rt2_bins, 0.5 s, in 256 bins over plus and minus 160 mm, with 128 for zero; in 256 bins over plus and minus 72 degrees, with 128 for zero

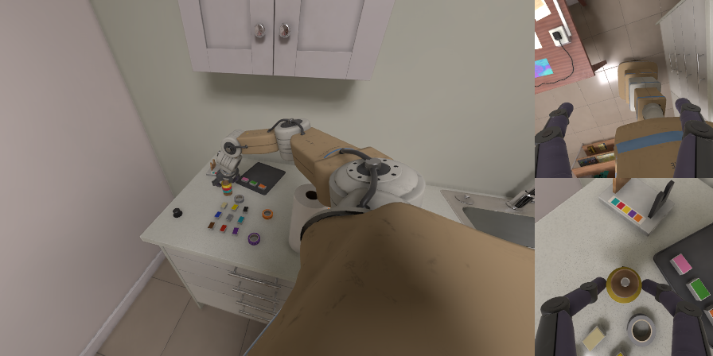R 538 -553 66, 44 -29 -85, -55 -83 0, 44, tips 0 -30 146, 0 30 146. L 304 166 456, 0 0 -100, 0 -100 0, 126, tips 0 75 146, 0 -74 147. Base. Head -61 38. Camera 58 -77 611, 38 -68 -62, -87 -49 0

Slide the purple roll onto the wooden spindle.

0 119 134 128 128 128 128 139 128 124 128 128 131 128 128 128 128 128 128 128 0 128 128 128 128 128 128 128 128 128 128 128
